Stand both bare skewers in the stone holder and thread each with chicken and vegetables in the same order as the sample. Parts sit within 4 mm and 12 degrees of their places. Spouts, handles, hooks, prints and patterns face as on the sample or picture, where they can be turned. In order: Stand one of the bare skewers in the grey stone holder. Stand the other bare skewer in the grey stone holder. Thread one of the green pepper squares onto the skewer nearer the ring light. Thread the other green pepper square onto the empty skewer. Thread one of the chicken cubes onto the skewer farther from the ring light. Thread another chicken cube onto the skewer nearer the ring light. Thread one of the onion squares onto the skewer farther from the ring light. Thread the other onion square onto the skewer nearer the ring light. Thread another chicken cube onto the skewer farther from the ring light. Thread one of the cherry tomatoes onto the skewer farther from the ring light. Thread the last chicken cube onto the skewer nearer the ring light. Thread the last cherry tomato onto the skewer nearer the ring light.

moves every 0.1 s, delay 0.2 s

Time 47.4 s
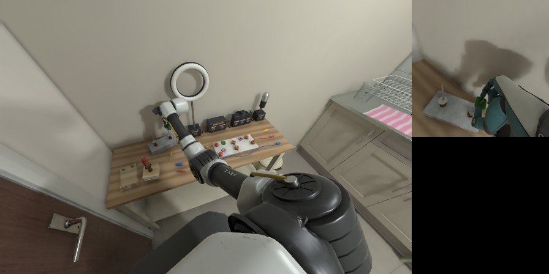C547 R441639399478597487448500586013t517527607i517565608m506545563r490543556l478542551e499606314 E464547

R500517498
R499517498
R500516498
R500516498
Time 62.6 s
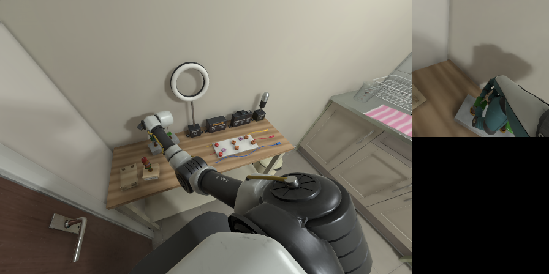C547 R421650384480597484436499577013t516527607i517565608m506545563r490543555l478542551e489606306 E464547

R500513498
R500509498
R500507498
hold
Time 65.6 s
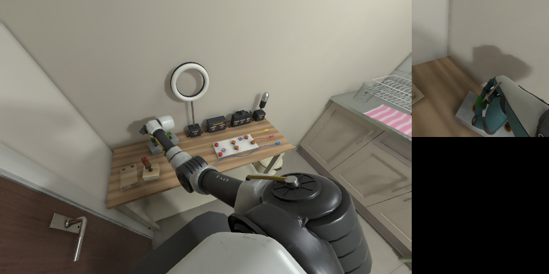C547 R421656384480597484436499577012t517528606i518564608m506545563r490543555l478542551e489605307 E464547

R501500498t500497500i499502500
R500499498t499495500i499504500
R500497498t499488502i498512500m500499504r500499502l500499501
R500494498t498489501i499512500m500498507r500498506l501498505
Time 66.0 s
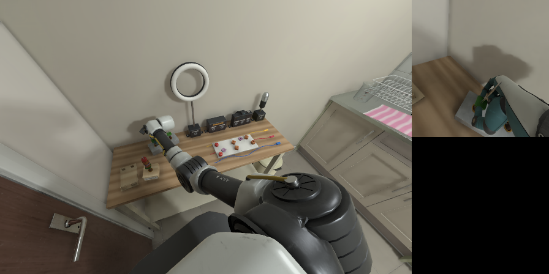C547 R421656384480597484436499577014t517527606i518566607m506545563r490543555l478542551e489606306 E464547

R501488499501499500500t499494500i499507500m500498508r500499504l501499504
R502483500t500499499m500500506r500498504l501499506
R505477501m500500504r500499505
R507471503500499499500t500501500l500499504
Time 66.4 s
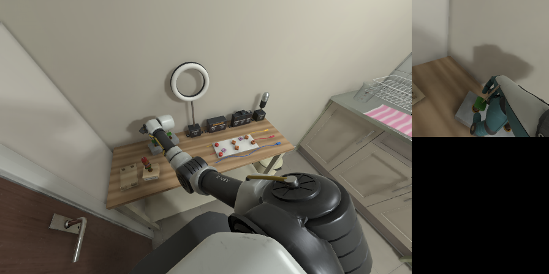C547 R422655384480597484436500577030t516516607i516577608m506543568r490541559l478540554e490606306 E464547

R509469504r500501503l500500502
R510467504501499498500m500500501r500500502
R511471502501498498500r500500501
R510474502
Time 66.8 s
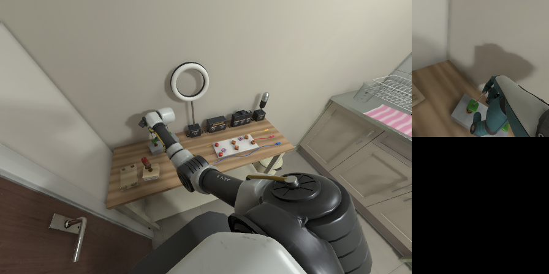C547 R424645385481597484435500576029t516517607i516578608m506543573r490540565l478539559e490606307 E464547

R509481501
R507488499500499499500
R504494498
hold
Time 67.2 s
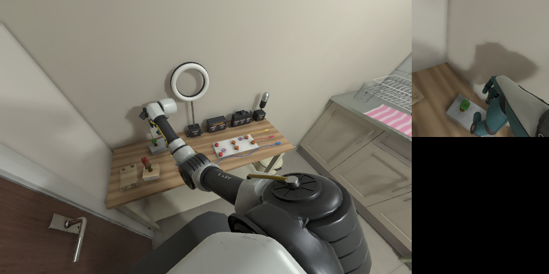C547 R429635387483597485433500574029t516517607i516578608m506543574r490540566l478539559e492605309 E464547

R500498499
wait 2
R500498498i500500501
Rt501497505i500504507m500500506
Rt502489513i502514515m499507526
Rt499480516i504522515m498533546
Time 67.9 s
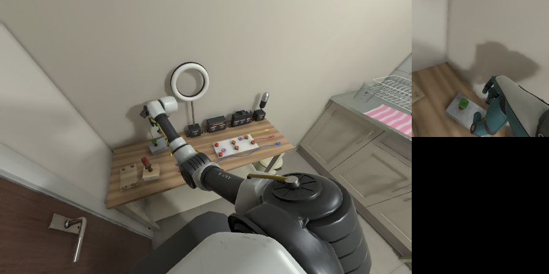C547 R430634387484598485433501574029t516517607i516578608m506543574r490540566l478539559e492605309 E464547

Rt498476510i506518509m501556542
Rt500483503i504508502m502549522
Rt500492499i504504499m500530503
Rt500497499m500514499
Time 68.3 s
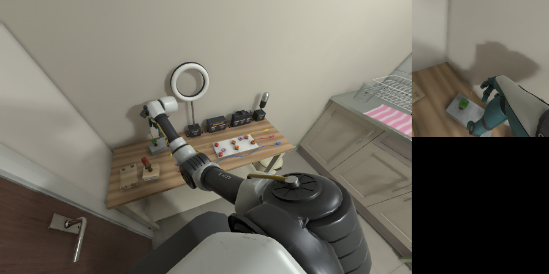C547 R430634387484598485433501574076t516496624i520602625m506573621r490540566l478539559e492605309 E464547

hold
Rt499499500i500501500
hold
hold
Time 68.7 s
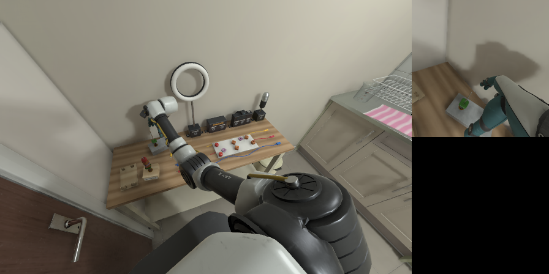C547 R430634387484598485433501574096t516488623i524605624m506604625r490540566l478539559e492605309 E464547

R504496499500499500500t500508501i500487501m500491500
R509494498t500513501i500485501m500487500
R517491498499498500500t500515501i500487500m500487500
R525490497498496500500t500510501i500488500m500487500
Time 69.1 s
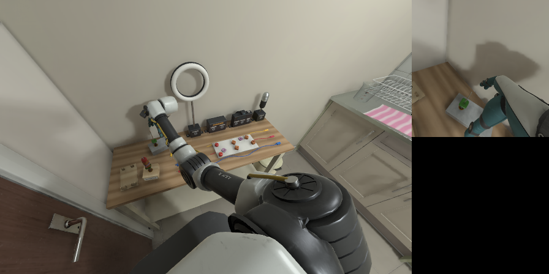C547 R430633387484597485432501574096t515489623i524602625m506604625r490540566l478539559e492605309 E464547

R535490498497495499500i500487500m500488500
R543491497497495499500t500503498i500488500m500488500
R550493497497495500500t500508499i500495500m500488500
R555498496497495499500t500510500i500495500m500495500
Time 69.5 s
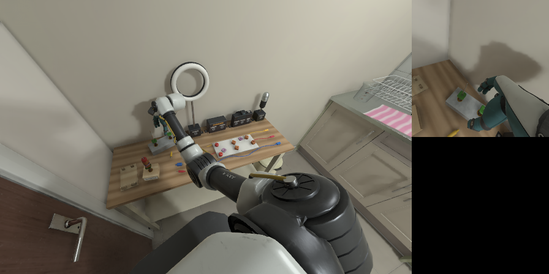C547 R440631386485597482429503571066t515504625i524583625m506586625r490540566l478539559e499608311 E464547

R557503497497495499500t500512500i500496500m500495500
R557507499498495499500t500502500i500498500m500499500
R556511501498496499500t500506499i500495499m500494499r500500499l501500499
R555512503499496500500t500501500i500499500m501500500r500500501l501500500
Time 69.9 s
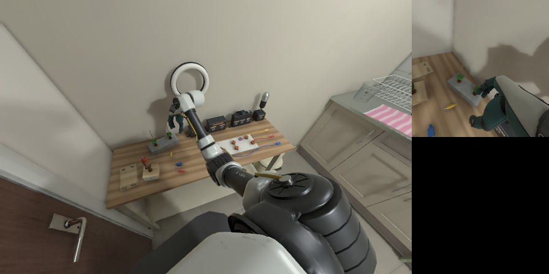C547 R461630386487597477425506565046t515514624i524575625m506576625r490540566l478539559e517613315 E464547

R555514505499496500500t500507500i500497500m500497500r500500499l500500499
R554516507500496500500t500502501i500502501m500501501r500500501l500500501
R554518508500497500500t500506500i500498500m500497500r500500499l500500499
R553518508500497500500t499500500i500502500m500501500r500500501l500500501
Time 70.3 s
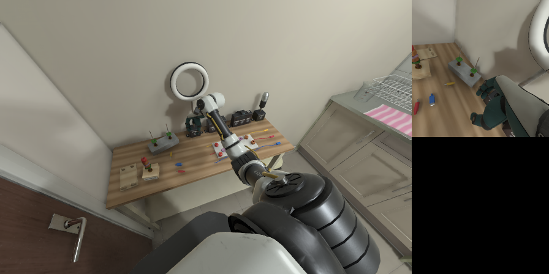C547 R484635387489596475421507561039t515518624i524572625m507573625r490540566l479539559e541613317 E464547

R553519508500497501500t500499500
R554520508501497501500t500498500i500502500m500502500
R555520507501498501500
R553518506502498502500
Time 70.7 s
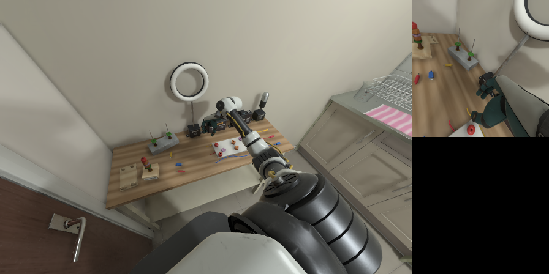C547 R503643391490596474418507557036t515522624i524572625m506572625r490540566l478539559e559607317 E464547

R550516504502498502500
R547515503502499502500
R540512501502499502500
R531509499
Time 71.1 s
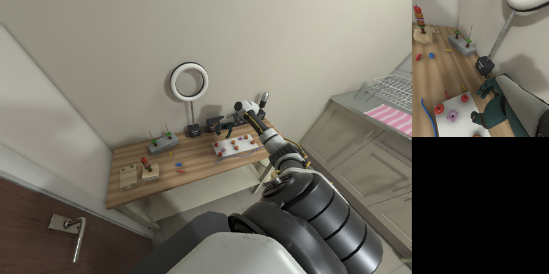C547 R527652394488596476416503554038t515520624i524574625m506573625r490540566l478539560e571600316 E464547

R522505498501500501500
R514503497501500501500
R506500498
hold
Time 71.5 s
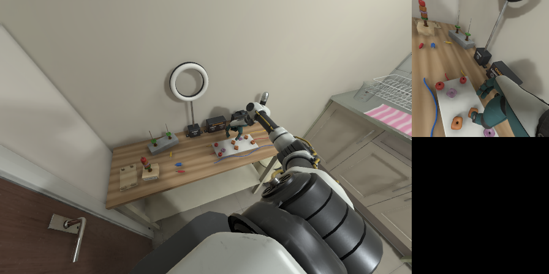C547 R541657395486597478416500554038t515520624i524574625m506573625r490540566l478539560e576596316 E464547

R499498499
hold
hold
R500501498
R500504498
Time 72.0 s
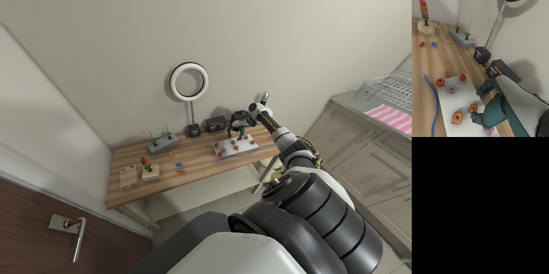C547 R543657395486597478416499554038t515520624i524574625m506573625r490540566l478539560e577596316 E464547

R499508498
R499512499t500506500i500495500m500495500
R499514499
R500514498500500499500t500505500i500495500m500495500
